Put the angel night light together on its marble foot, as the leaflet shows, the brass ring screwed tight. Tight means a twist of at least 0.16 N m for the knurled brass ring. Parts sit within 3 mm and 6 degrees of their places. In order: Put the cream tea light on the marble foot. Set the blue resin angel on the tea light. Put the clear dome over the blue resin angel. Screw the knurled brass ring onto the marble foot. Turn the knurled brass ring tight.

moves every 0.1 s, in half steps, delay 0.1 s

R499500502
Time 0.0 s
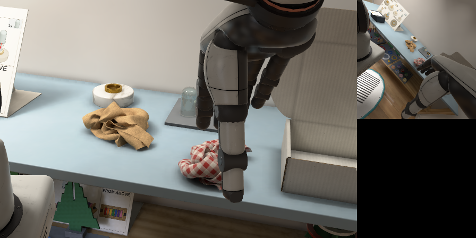C524 R517556364500600500492500600136t521485675i530648677m506649678r482650673l460647646e435461371

hold
Ri501500500m501500500r500485502l500497502
Ri503500500m502500500r501441491l502469509
Rm503500500r502417458l509424494
Ri502501500r503433425l510416454
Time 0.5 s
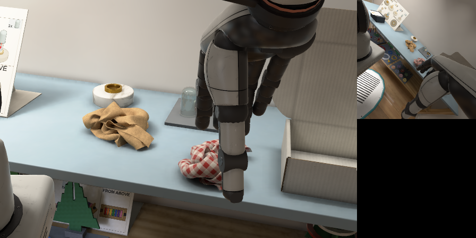C524 R517556364500600500492500600136t521485675i532648677m507649678r483604669l462623654e435461371

Rr502472437l506449436
Rr501496469l501488453
Rr501500493l500501483
Ri501499500r501500497l501501493
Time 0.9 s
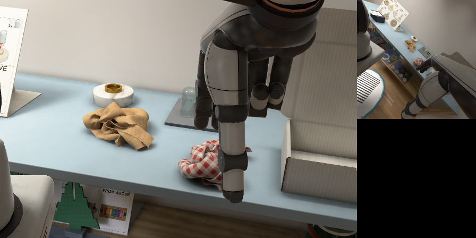C524 R517556364500600500492500600136t521484675i533648677m509649678r485557596l469554590e435461371

R499502518500504500500t500506502i501494501m500494500r500500498l501501495
R498508545500508500500t500511501i500490500m500488500
R499512572500512500500t500511501i500494499m500488500
R502516594500516500500t500511500i500496498m500488500
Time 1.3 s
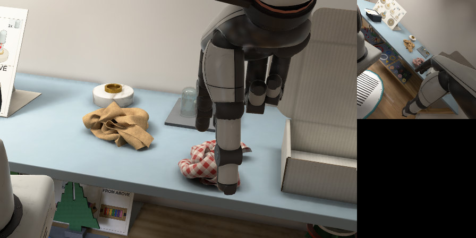C524 R517558370500600499496501600123t522493677i533636680m509640678r486557594l470555585e433461372

R501518606501520498500t500511500i500494499m500488500
R500520610501522496500t500512500i500489500m500488500
R500518610503522497500t500511500i500489500m500488500
R502518610503520497500t500511500i500489500m500488500
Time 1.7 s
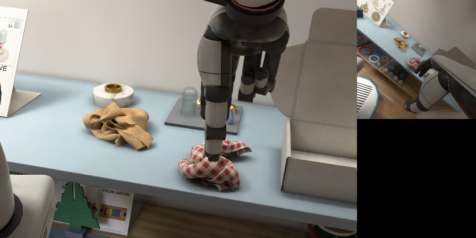C524 R518562392499600498511502599097t522507677i533626678m509624678r486557594l470555585e426461373

R502518610503520497500t500510500i500489500m500488500
R500520608503520497500t500509500i500489500m500488500
R500520608505520495500t500509500i500488500m500488500
R500520610505520495500t500509500i500488500m500488500
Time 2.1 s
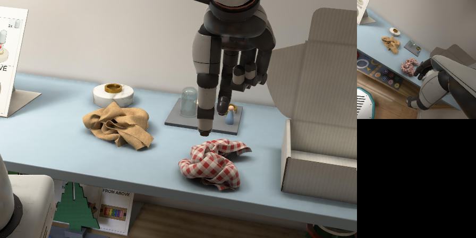C524 R519567415498600497525503597069t522520677i533612678m509608678r486557594l470555585e423462372

R500518608505522495500t500510500i500488500m500495500
R500520608503522495500t500510500i500494500m500496500
R500520608503520497500t500499500i500499500
R502518608505520497500t500509498i500494499m500493498r500500498l500500498
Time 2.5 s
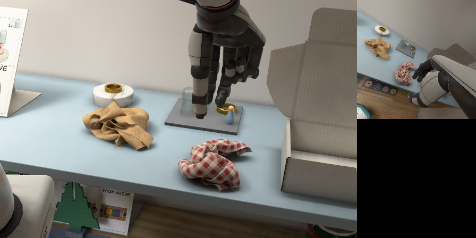C524 R519572438499600497540503592046t522532677i533599678m509599678r486557594l470555585e426461370

R502518608505520495500t500503500i500498500m500499500r500501500l501500500
R500518608505520495500t500508499i500496499m500497499r500500499l501500500
R498518607505520497500t501516497i499493498m500494498r500501497l500501497
R500518601505518497500t500499500i500502500m500502500r500500501l500500501
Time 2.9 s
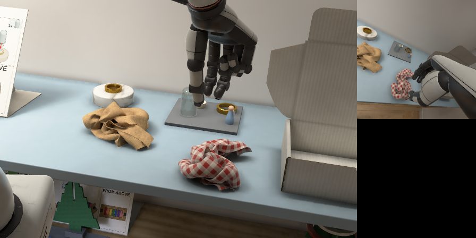C524 R520576461499600498554502584036t522538676i533595677m509595677r486557593l470556584e436461375

R500516595503516497500
R501514591503516497500l500500502
R499514591505516497500m500502501
R499516589504516499500
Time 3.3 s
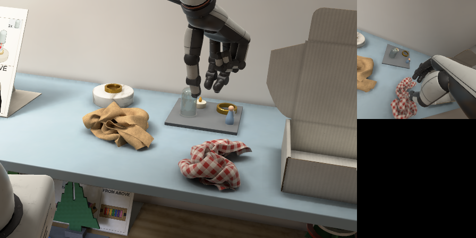C524 R521580481499600498564502577041t521535676i533598678m509598677r486557594l469556585e444463386

R501518591502518499500l501500500
R501518598501518498500
R501520604503520497500
R503520606503520497500
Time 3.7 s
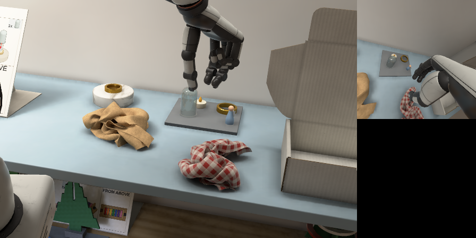C524 R522584501499600499574502568042t521535676i533598678m509599678r486557594l470556585e451468400

R501520606502520499500
R503520606501520498500
R503520606501518496500
R503520606503514497500
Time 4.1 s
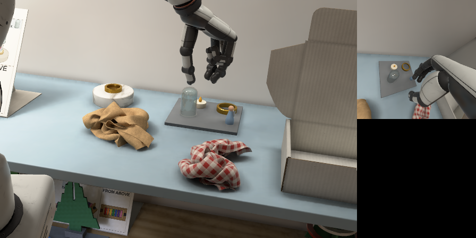C524 R523589525498600498583502555042t521535676i533598678m509599678r486557594l470556585e456478418

R503520606503514497500
R502522600503514497500
R502524594503516497500
R503524582502518499500
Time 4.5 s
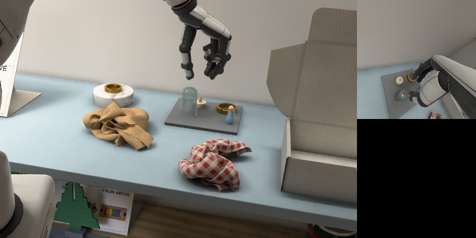C524 R523594547499600499589501546042t521535676i533598678m509599678r486557594l470556585e459494436

R501524560502520499500
R500520537503518497500
hold
R499500502502502499500
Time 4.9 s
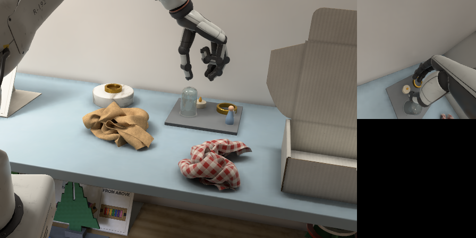C524 R524599559499600499594501534042t522535676i533598678m509599678r486557594l470556585e460512448

hold
hold
hold
hold
hold
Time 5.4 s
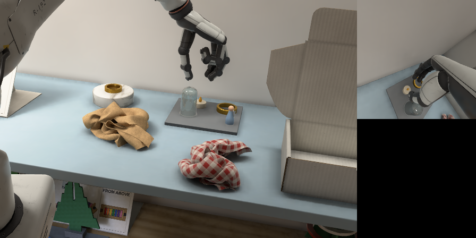C524 R524599559500600500594500534042t522535676i533598678m509599678r486557594l470556585e460513448

hold
R499496496
hold
hold
hold
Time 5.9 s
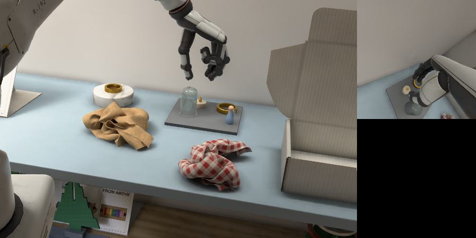C524 R524598559500600500594500534042t522535676i533598678m509599678r486557594l470556585e460512448

R499514498
R501532496
R505554495
R507562496
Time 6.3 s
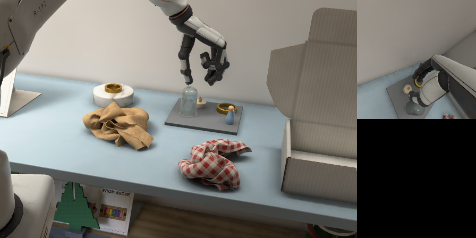C524 R524603559500600500594500534042t522535676i533598678m509599678r486557594l470556585e460514448

R505560495
R501550496t500502500i500498500m500497500
R499536498t500504500i500496500m500495500
R499522498m500495500
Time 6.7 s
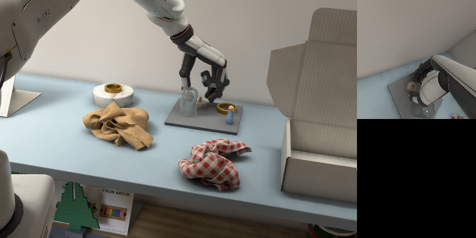C524 R526616558499600500594501534039t522536676i533597678m509597678r486557594l470556585e462519450

R499508498t500503500i500496500m500495500
R499502498t500503500i500496500m500495500
Ri500496500m500495500
Rt500498500i500496500m500499500
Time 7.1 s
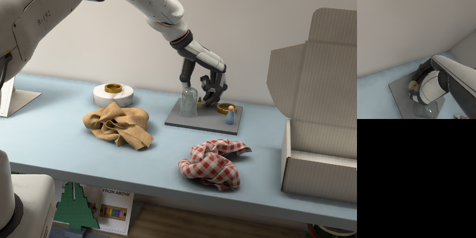C524 R526618558500600500594500534030t522539676i533592678m509590678r486557594l470556585e462520451

Rt500503499i500499500m500498499r500500499l500500499
Rt500509498i500498499m500497498r500500496l500500496
Rt501512498m500496498l501500496
Rt501510498i499497499r500500496l501501496
Rt501510498i499495499m500494498r500500496l501501496
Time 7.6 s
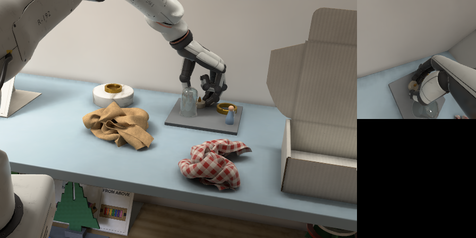C524 R526618558500600500594500534029t522541676i534591678m509590678r486557591l470556581e462520451

Rr500500496
R499492498r500501496l500501497
R497470497r500501496l500501497
R492442500t501511497r500501496l500501497
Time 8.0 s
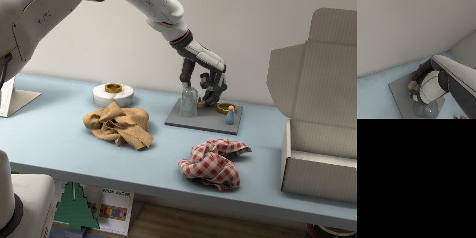C524 R526618558500600500594500534028t522541676i534591678m509590678r486557586l470557577e462520451

R475418502i499495498r500501496l500501497
R453410504498498499500r499501497l500501497
R430420506498492499500
R411440507498484499500r499502499
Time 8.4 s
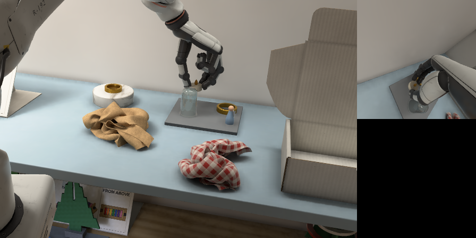C524 R520603559500600501594500534028t522541676i533591677m509590678r486559581l469559573e458512448

R397460508498482499500
R390474508499484502500
R390488508499486502500
R390496508499488502500
